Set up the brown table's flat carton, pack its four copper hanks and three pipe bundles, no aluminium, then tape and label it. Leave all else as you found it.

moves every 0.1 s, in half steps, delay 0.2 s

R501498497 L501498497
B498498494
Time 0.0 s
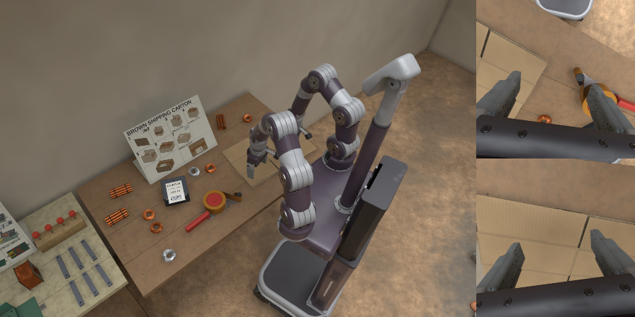C552 R559844538500600500444500417094e574721518 L514825489500600501444501417094e530714448

B492495480
B485491462
B480487448
B477485441
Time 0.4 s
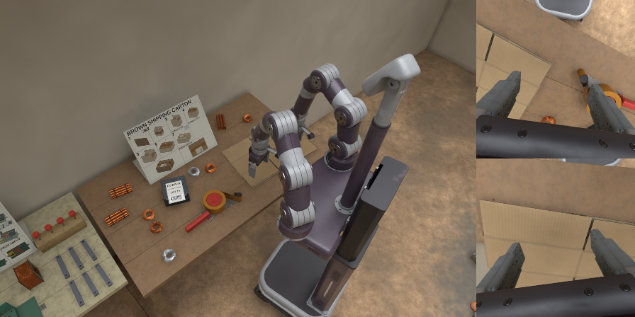C552 R565844538501600499441500420094e578721518 L518826492500600501441501419094e532714450

B477486443
B481488453
B488492469
hold
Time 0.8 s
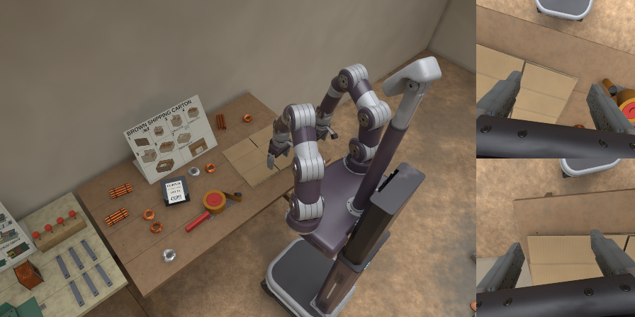C552 R592844540500600499429500429094e602721517 L538825501500600501430500429094e546714457

hold
hold
hold
hold
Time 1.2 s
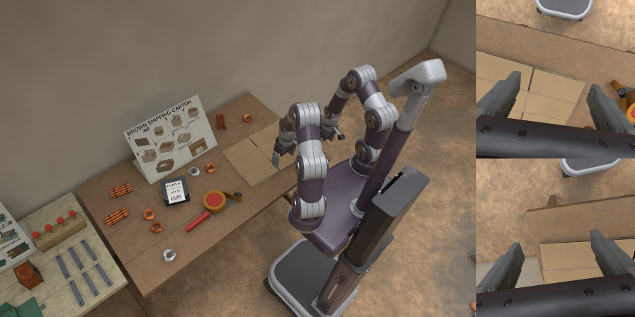C552 R600844539500600499426500433094e609721516 L544825503500600501426501433094e551714460

hold
hold
hold
R489506532500474500496 L461518509500526500493
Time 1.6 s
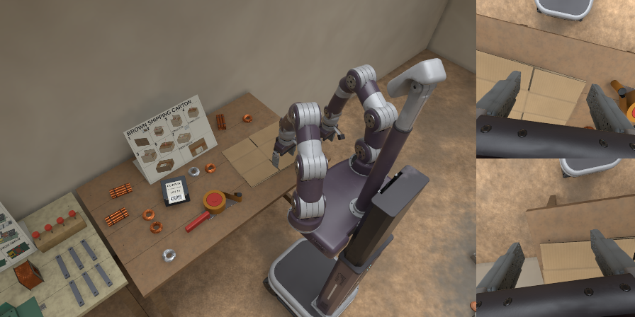C552 R600844539500600499426500433094e609721516 L545825503500600501426500433094e551714460

R481512569500446500492 L426536520500554500486
R476516586500436500500 L411544527500566500500
R475516584503436501496 L414542527500566500494
R478514580503434501500 L416542524500566500500
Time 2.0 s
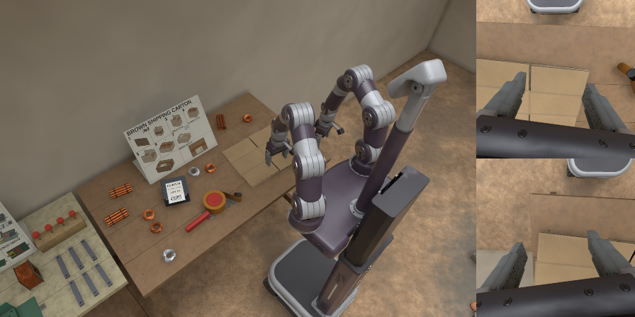C552 R598846549500600499445499417086e608724521 L535830506500600501412500453080e546718463

R479512579503434501496 L417540521501566502494
R479512579503436501500 L419538520501566502500
R478514580503436501496 L420540522501566502494
R478516580503434501500 L419540524503566501500
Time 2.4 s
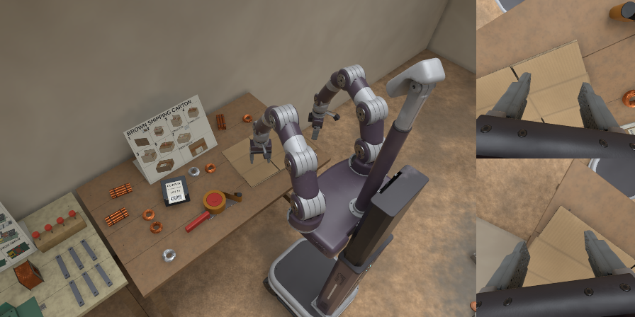C552 R593849565500600499484499401078e606731531 L519838511501600500400501494068e535727470

R477514579503436501496 L421538523503564501494
R478514580503436501500 L422538521501566502500
R480512572503440501500 L424538521501566502494
R487506545503462501500 L424538521501566502500
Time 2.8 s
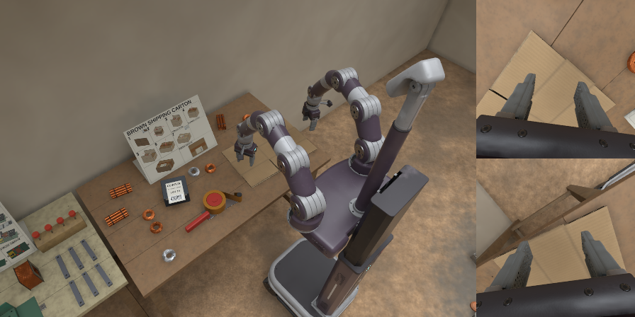C552 R588854584500600499537499407070e603741539 L500848517501600500412501547056e524739475

R496500516503486501500 L430534518503560501500
L457520509503538501500
hold
hold
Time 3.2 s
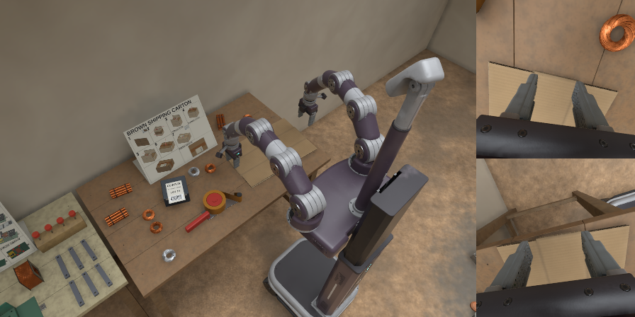C552 R586855593500600499557500418070e602749544 L484855521501600499441501580050e515753477

hold
hold
hold
R500496496
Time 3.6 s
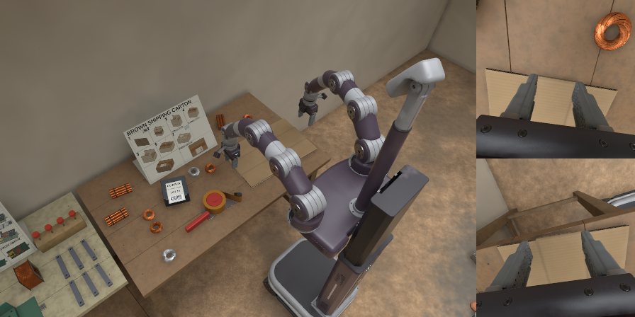C552 R586855593500600500557500418070e602749544 L484856521500600500443500582050e514754477

R500496496 L500496496
hold
R500498496
hold
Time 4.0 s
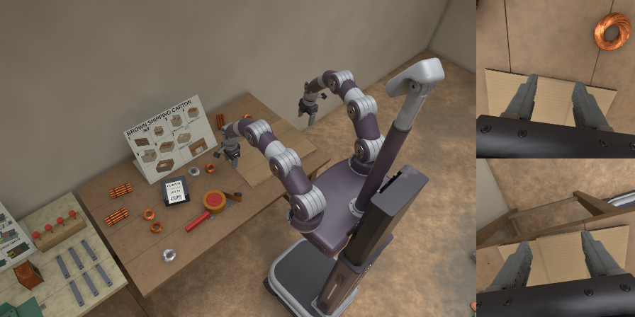C552 R586855593500600500557500418070e602748544 L484856521500600500443500582050e514754477

hold
R503512494 L501514497
R506538487500502500500 L501538497
R508558482500504500500 L501558497
R508562482502506499500 L499564498
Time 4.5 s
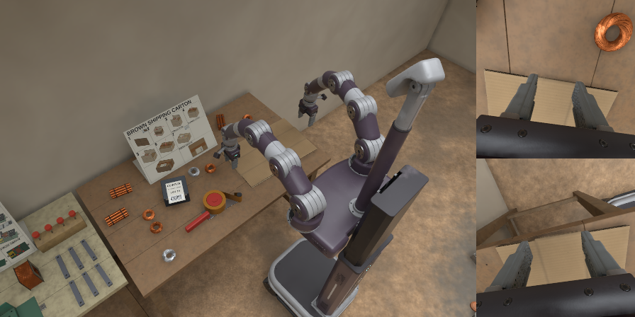C552 R586856592500600500557500418070e602749544 L484857521500600500443500582050e514755477

R507554484 L499556498
R505538485500502500500 L500544496
R502520492 L502530496
R501520495 L501524497
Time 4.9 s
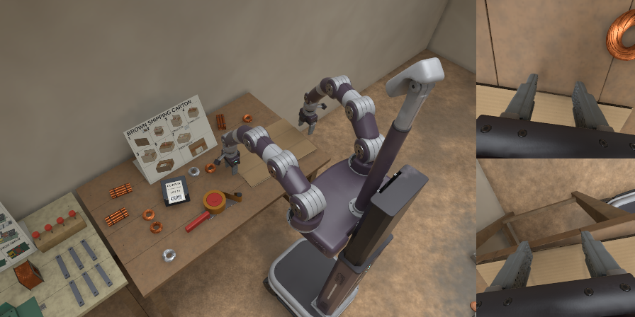C552 R588870588500600500554500416070e601757546 L483871521501600500443501582050e513766479

R501520497 L501518497
R501512497 L501512497
R500502500
R500502500
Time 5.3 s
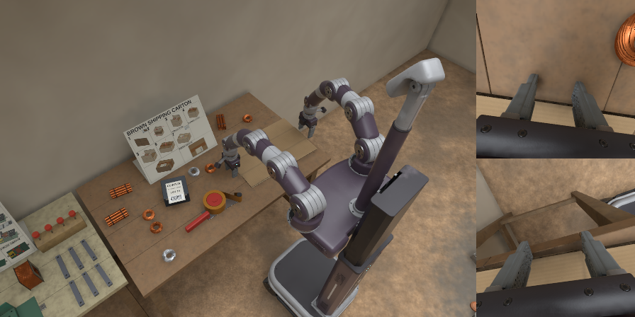C552 R588874587500600500554500416070e601761547 L483875521500600500443500582050e512771480

L501504497
R499502498 L501502497
R499502498
hold
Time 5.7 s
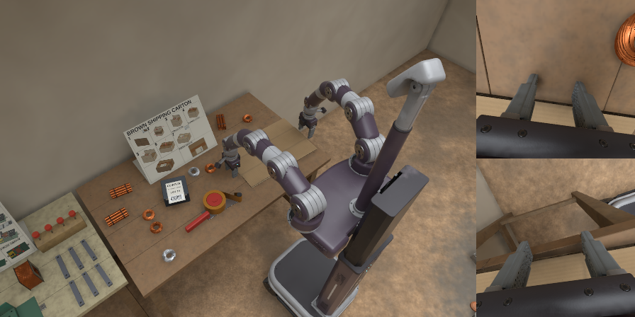C552 R588875588500600500554500416070e601762547 L483875521500600501443499582050e512771480

hold
R499498498500502500500
hold
hold
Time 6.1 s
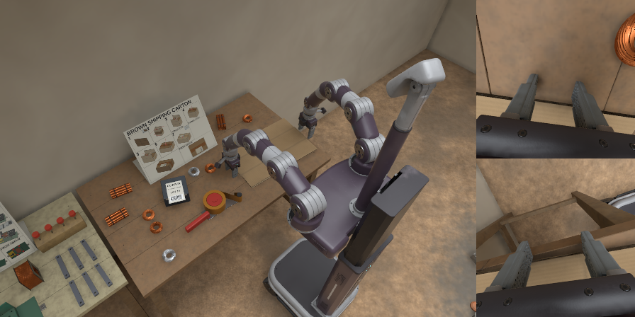C552 R588876588500600500554500416070e601762547 L483875521500600500443500582050e512771480

R501498497
R501500497
hold
R499502498
R499502498 L501500497
R499502498
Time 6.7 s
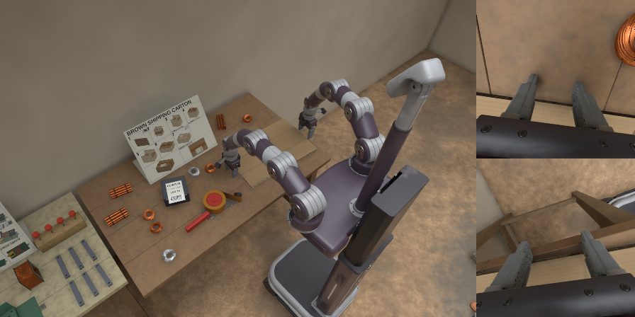C552 R588876588500600500553500415070e601762547 L483875521500600500443500582050e512771480

L501502497
R501500497
hold
hold
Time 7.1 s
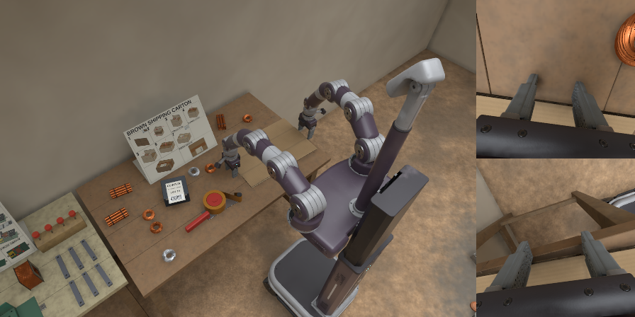C552 R588877588500600500553500415070e601763547 L483875521500600500443500582050e512770480

hold
R496496505500498500500 L504498500
R492496510502496499500 L507496500499500498500
R491498512502496499500 L510496501
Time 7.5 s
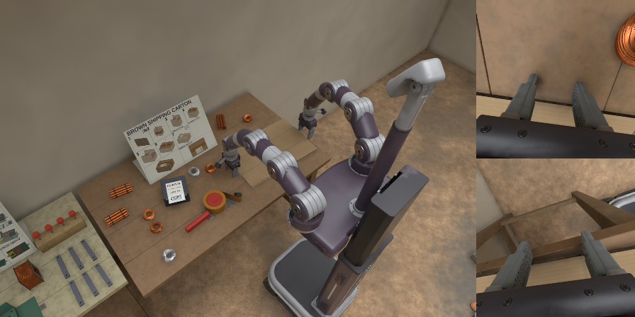C552 R588877588500600500553500415070e601763547 L483875521500600500443500582050e512770480

R492498510501496502500 L511496503
R492496510501496502500 L511498503
R490496511500496500500 L509498504
R489498502
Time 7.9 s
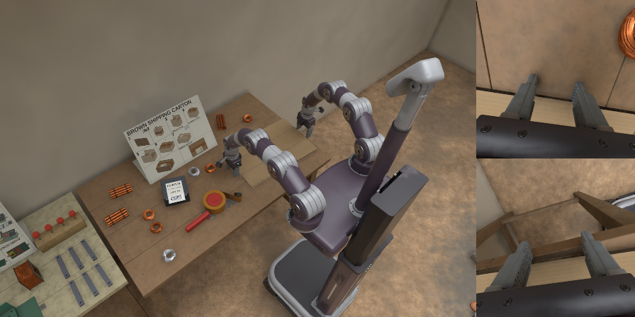C552 R586877591500600500556500417070e600765548 L485875522500600500443500582050e513770480

R490498494 L502498499
R489498490
R489496490
hold
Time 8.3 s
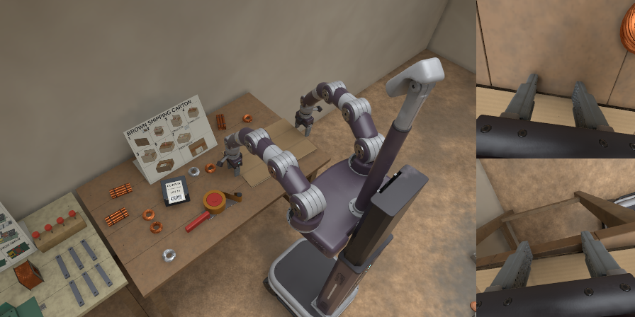C552 R584877591500600500557500418070e599766548 L486875523500600500443500582050e514770481

R493498492
hold
hold
hold
R495496491 L508498502
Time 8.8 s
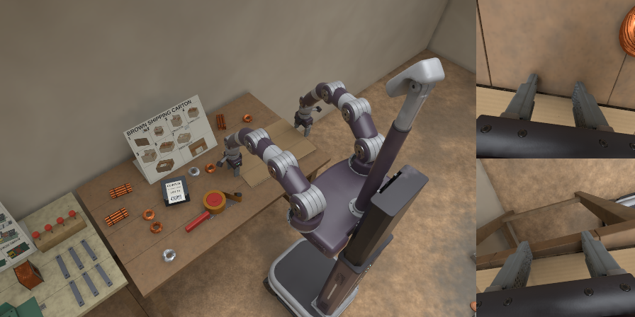C552 R583877591501600501557500418070e598765548 L486875523500600499442500582050e514770481

R493490492
R492482491
R491472489
R490466487 L505498501
R487456487
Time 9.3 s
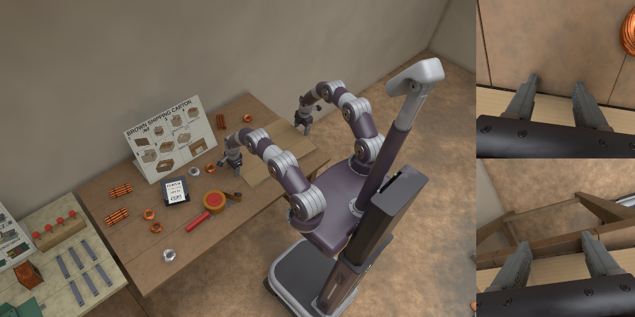C552 R583875591501600501557500418070e598764547 L486875523499600499442500582050e514770481

R487448487499500503507 L503498501
R480440486500500504500 L502498499
R474434483503498505507 L502498499
R465426479507498508500 L502498499
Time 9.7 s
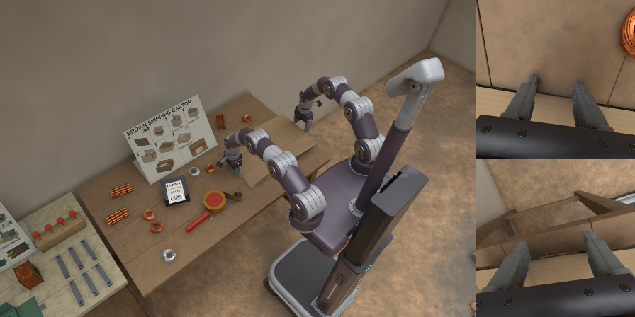C552 R582866590501600501557500418076e598756545 L486875522500600499442500582050e514770481

R460422475508500509506
R452424470508502509500 L503496498503500498500
R447432466510502508505 L503496498507500496500
R444438464513502511500 L504492500520502491500
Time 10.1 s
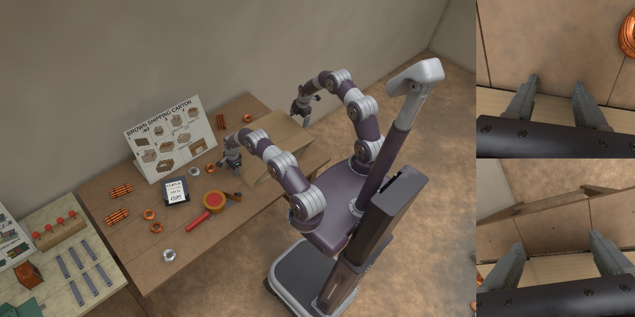C552 R574849587496600507558508419089e597743539 L485875522500600500443500582050e513770480

R443446462517500513500 L504488502531502486500
R442454457518490510500 L503486501534502487500
R440462457518476508500 L502488499532504488500
R435472452516458500500 L501488497531504486500
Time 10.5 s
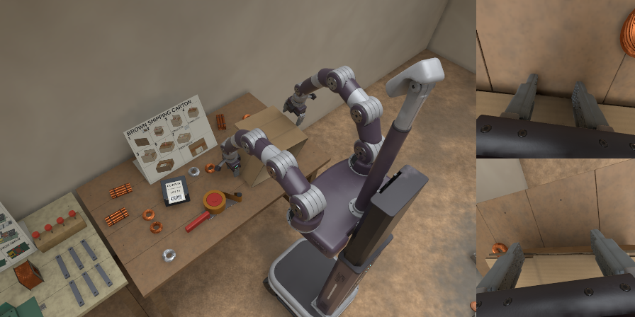C552 R564838581490598516557519420094e595731528 L486874522506599512443493582050e511767477

R427478448517444493500 L502488499531506486500
R427484443516438488500 L502488499531506486500
R433492445514442489500 L502490499528506488500
R457508463509464495500 L500492500519504493500
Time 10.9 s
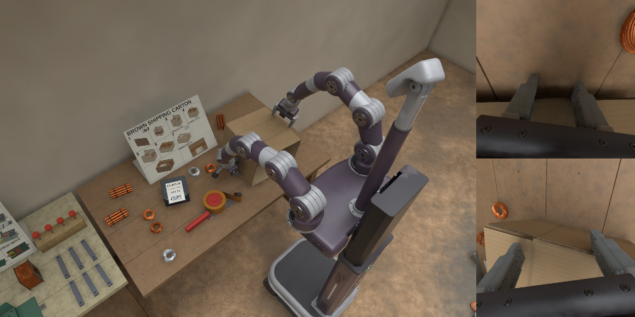C552 R547831570483595526581528449094e591726518 L486872523517592537445478580050e506765471

R487520487
R502516499501498502500
hold
hold
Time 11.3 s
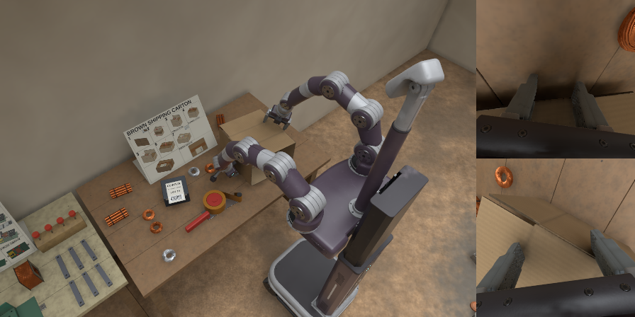C552 R539832563481594527591527470094e586727514 L485871522521586546445471579050e504766467

hold
R506510499 L503496501
R506516499
R506520499
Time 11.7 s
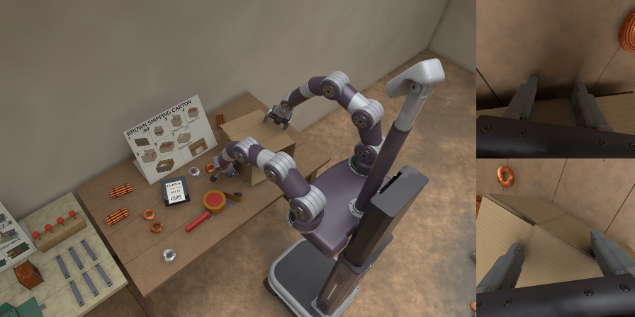C552 R539833563479594528591529470094e586727514 L485871522521586546445472579050e503767467

R508522498
R509522499
R509524499496502493500
hold
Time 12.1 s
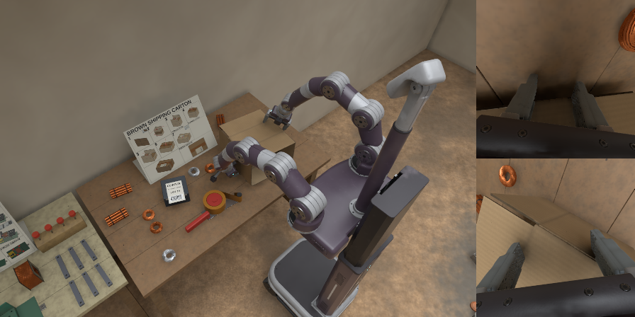C552 R539833563478593529591531471094e586727514 L486871522521586546445472578050e504767467

L504496502
hold
hold
L492478495
R511524498 L484462489
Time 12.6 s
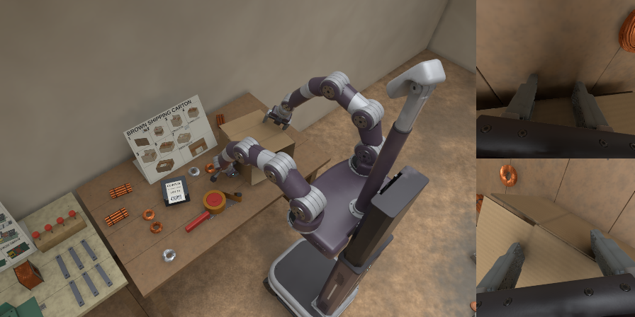C552 R539833564477593529591531471094e586728515 L485871522521586546445472578050e504767467

R509520499 L480454486
R510518497 L480460477497502502500
R508522498 L489470451478510513500
L501476423458518527500
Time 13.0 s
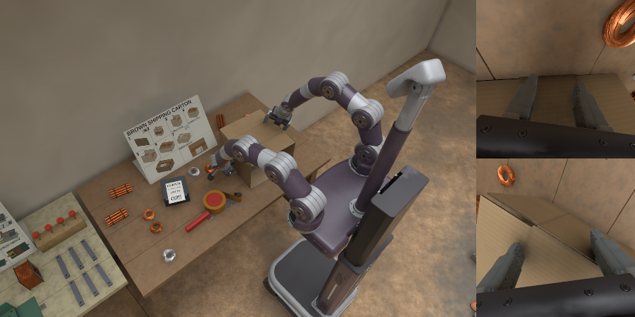C552 R539834564478593528591530471094e586728515 L483865520521586546445471579050e502762464

R509524499 L495470417453518539500
L484460430462514546500
R511524498 L487446461486512550500
R511526498 L497442488511510549500
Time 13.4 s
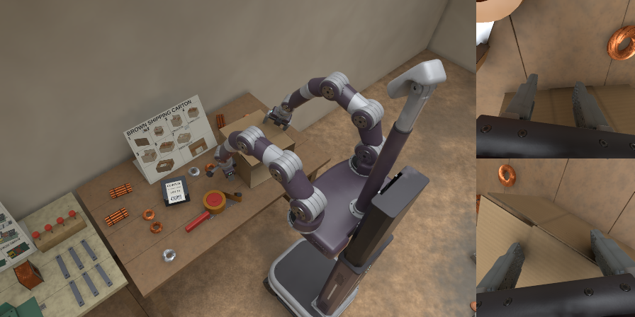C552 R539834564477593529590531471094e586728515 L481858504504598520459484589050e506749464

L507462496526510540500
L509490492532508530500
L504502484532506527500
L509498488538508524500
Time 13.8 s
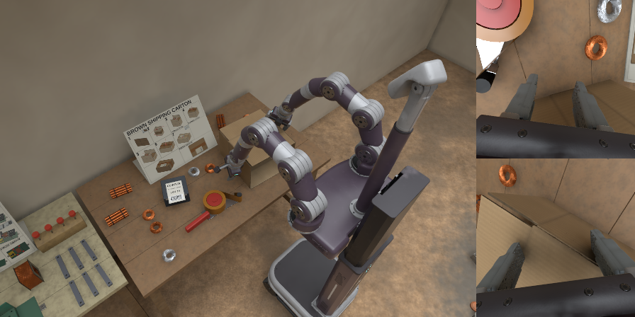C552 R539834564476593529590532471094e586729515 L481849500474592530473464589050e516735461

L524488497548514518500
L542482501558520503500
L554480496559526486500
L546486491560530479500
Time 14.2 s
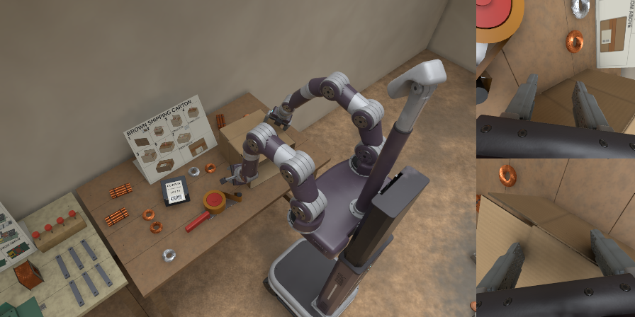C552 R539834564476593529590532471094e586728515 L483848498464577553485439578050e515737457

R508526498 L529498485561532481500
L520502486559534491500
L519500489558536503500
L531498505542526508500
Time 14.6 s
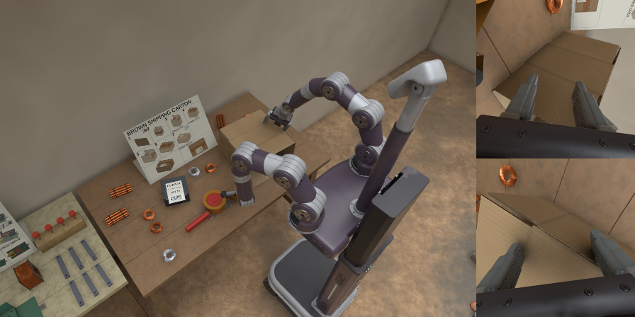C552 R539834564476593529590532471094e586729515 L493845495488544589491410543050e502749445

Re486516508 L546500524519510505500e542538505
L556502539504496502500
L559500542499490503500
L550502545498486501500
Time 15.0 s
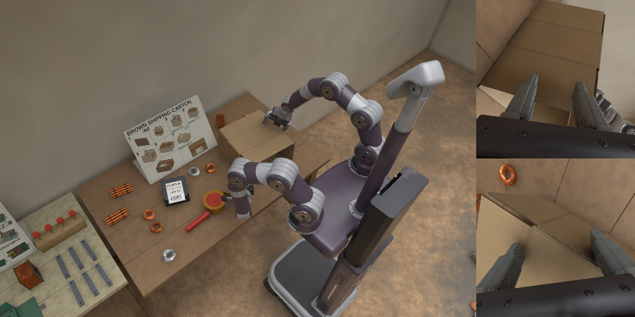C552 R539834563476593529590532471094e586728515 L500845498500521598499402521050e498765440

L540504553498486501500
L529506562498486501500
L519510568498486501500
L504516570498484501500
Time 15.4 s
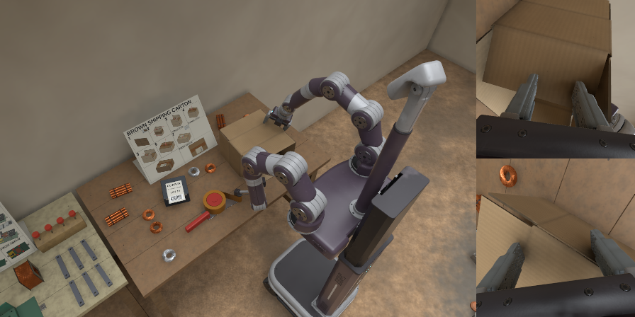C552 R539834564476593529590532472094e586728515 L510845508489521597497402521050e511765453

L488524567498482501500
R507528496 L471528566498476501500
L458530562497470502500
L445524553496468500500
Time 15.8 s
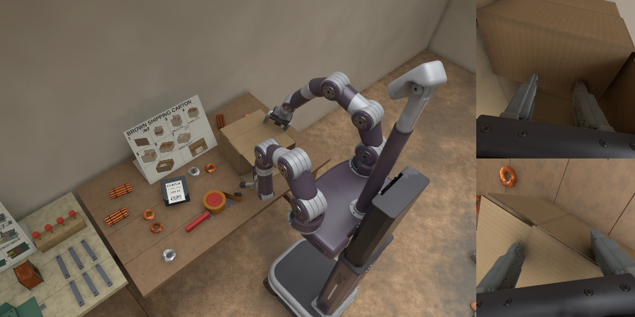C552 R539834564476593530590532471094e586728515 L510848522477520595495402519051e523768466

L435518543497466499500
L428510528497464499500
L428506512497462499500
L448502503497470499500
